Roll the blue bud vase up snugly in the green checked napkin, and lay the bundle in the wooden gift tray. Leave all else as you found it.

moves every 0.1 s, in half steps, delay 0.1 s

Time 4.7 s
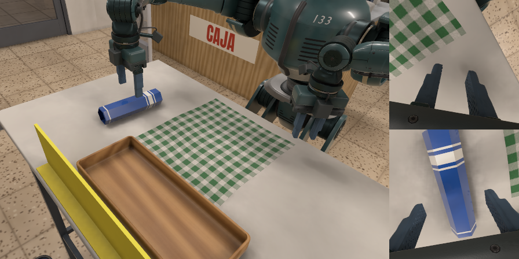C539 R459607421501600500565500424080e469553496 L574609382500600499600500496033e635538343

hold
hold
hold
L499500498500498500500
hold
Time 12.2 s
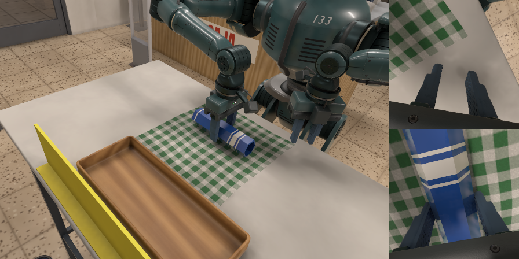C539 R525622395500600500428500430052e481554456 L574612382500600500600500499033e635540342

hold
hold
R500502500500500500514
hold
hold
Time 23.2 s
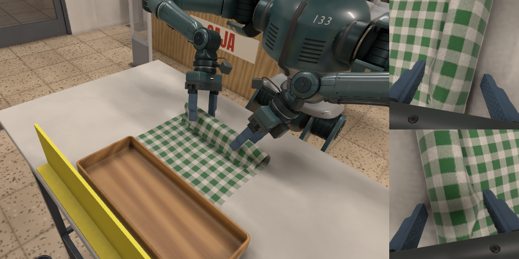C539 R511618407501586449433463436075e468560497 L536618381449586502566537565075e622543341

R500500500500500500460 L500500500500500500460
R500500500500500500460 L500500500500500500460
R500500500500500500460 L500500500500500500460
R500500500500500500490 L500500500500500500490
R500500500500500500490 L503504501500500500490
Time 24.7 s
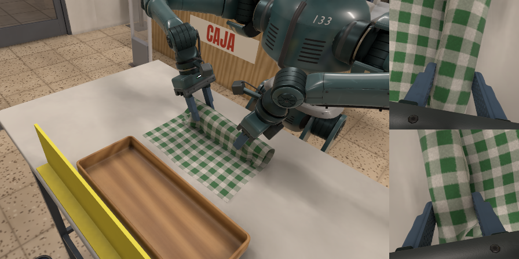C539 R513615408536591483429515431048e468559490 L538614383484592536570485569048e615545341

R502502504527502474500 L504502503527502474500e469522501
R497506499525502475500 L500506500526502472500
R495512496517500481500 L497510499519502480500
R493516495 L495514496509500491500
R494514494502500499500 L495512496
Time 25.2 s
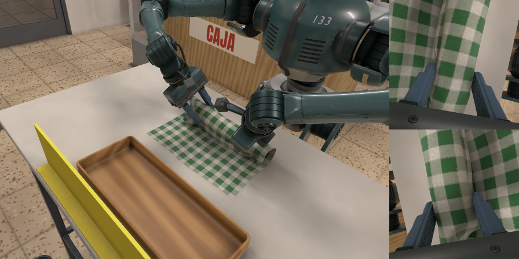C539 R513616409557582503437546438048e470564482 L538616383504582557563454562048e607551341

R495512496 L495512496
R495508496
L499504498
hold
L500502500
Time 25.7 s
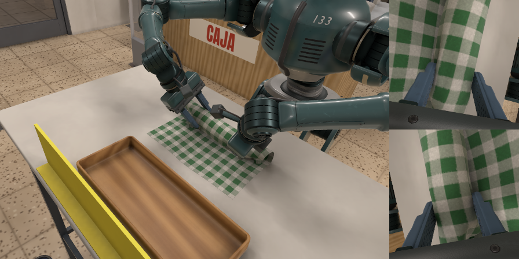C539 R512618408558581504437547438048e470565480 L537618382505582557563453562048e605553342

R499502498501502502529
hold
R500502500
R501500502498500501500
hold
hold
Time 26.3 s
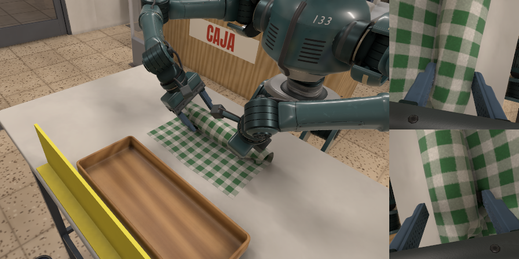C539 R512618408557582504437547439076e470565481 L537618382505582557563453562048e605553342

hold
R500500500494500506500
R501496502483500519500
R501492502475500525500e494474531
R500494500474500528500e495472532
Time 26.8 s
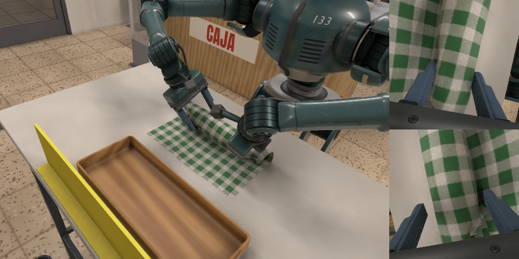C539 R513618408550587496433535435077e469564483 L537618382505582557563453562048e605553342

R499498498474500528500
R499500498473500526500
R499498498473500526500
R500500500474500528500
R499502498474500528500
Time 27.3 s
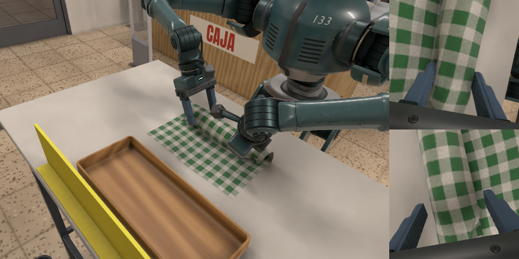C539 R512617408526593473428500430077e468558491 L537618382505582557563453562048e605553342

R499504498474500528500
R500504500474500528500
R500504500474500528500
R499502498481500520500e499502507
R499500498490500508500
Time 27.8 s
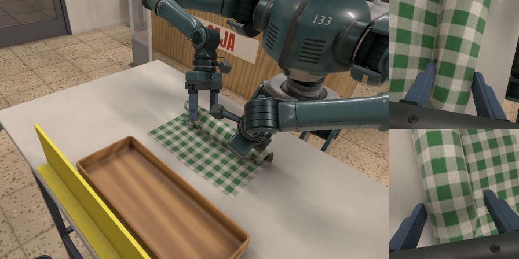C539 R512618408503587451433465434077e468558496 L537618382505582557563453562048e605553342

hold
hold
R500502500500500500460 L500502500500500500529
R500502500500500500460
R500500500500500500460
R498500501500500500460
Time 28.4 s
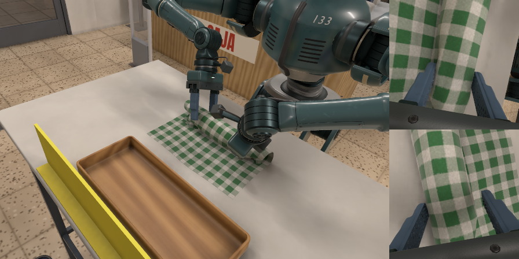C539 R512618408502586449434462435067e468558497 L537618382505582557563453562048e605553342

R498500501500500500460
R499500498500502500490
R499500498500502500490
R500500500500500500490
R500500500500500500490
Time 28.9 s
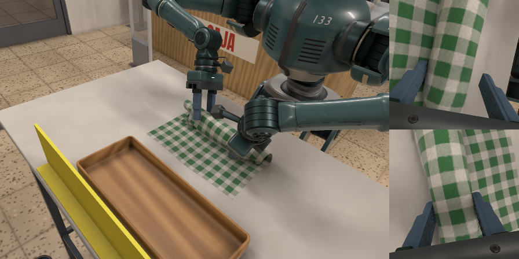C539 R512618408501586449433462436048e468558497 L537618382505582557563453562076e605553342

R496500497508500493500 L498500496493500508500
R492498493520500482500 L493496492481500520500
R490498490527500474500 L492494490475500525500
R490498490527500471500 L492496490474500528500
R493498492526500472500 L491498491474500528500
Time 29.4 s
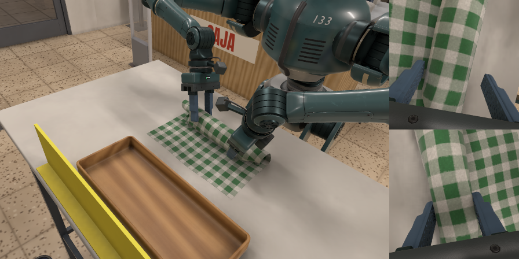C539 R511618406511591460430479432048e468557494 L536617381495588547568468566077e609549341

R494500494526500472500 L491498491473498529500
R494500494526500472500 L492500493473498526500e523470504
R494500494527500471500 L492502490473500526500
R493502492526500472500 L492504490474500528500
R492502493524500473500 L493504492474500528500
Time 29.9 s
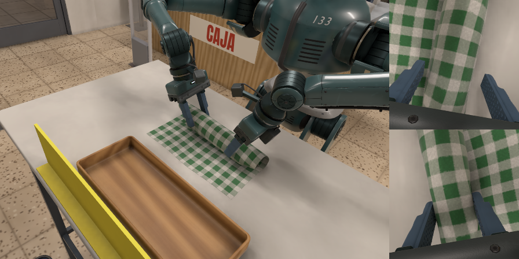C539 R509618404536592483429516431048e469559486 L534617379472593524571504570077e616543342

R495502496517500481500 L494504494473500526500
R499502498508500493500 L495502496473500526500
R500500500502500499500 L497502499480500522500
hold
hold
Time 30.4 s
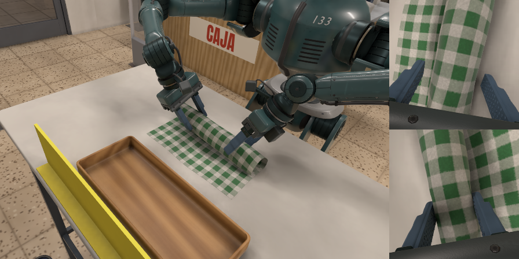C539 R508618403549587495433534435048e470562481 L533618378450586503567536565077e620540342

hold
R500500500500500500529 L500498500500500500460
L500500500500500500460
L500500500500500500460
L500500500500500500460
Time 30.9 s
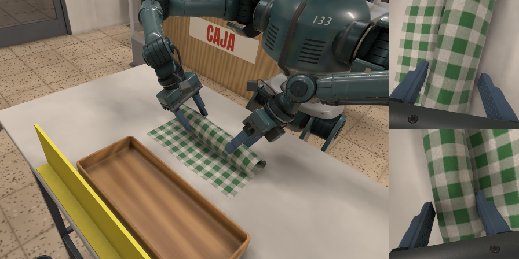C539 R508618403549587495433534435059e470562481 L533618378449586503566537565063e620541342

L500500500500500500490
L500500500500500500490
L502502499500500500490
L502502499500500500490
L500502500501500497500
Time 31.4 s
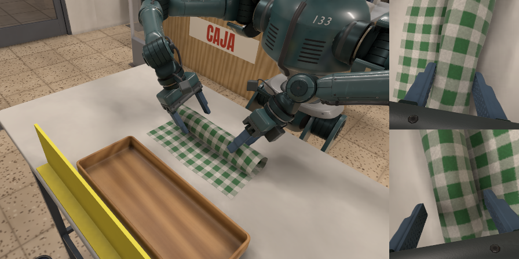C539 R508618403549587495433534435077e470562481 L532618378448586503566538565048e620541342

R496498497492500507500e499486507 L496502497508500489500e495498498
R491496491483500519500 L491502491518500479500e481486506
R490496490476500527500 L489502488524500473500
R490498490473500529500 L490500490527500471500
R491498491473500526500 L492500493529500470500
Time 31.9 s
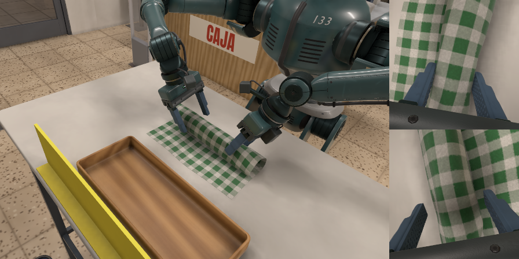C539 R507617402538591485429518431077e469559484 L531617376459591512570522568048e617539342

R493498492473500526500 L492502493527500471500
R492502493474500528500 L493502495527500471500
R491504491474500528500 L493502495527502471500
R491504491474500528500 L493504495527502474500
R492504493474502528500 L493504495527500474500
